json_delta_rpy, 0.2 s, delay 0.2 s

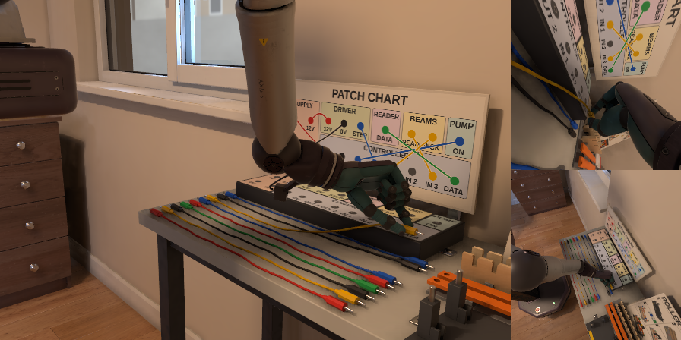R 564 -310 59, 18 -73 -66, 97 1 26, 1, tips 15 35 124, 16 57 126, 7 44 66, -10 42 59, -21 41 53. Base. Camera -98 -701 332, 64 73 -25, 75 -66 1

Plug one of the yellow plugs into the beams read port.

{"arm": {"position": {"x": -0.2, "y": 0.7, "z": -0.4}, "grip": 0.00}}
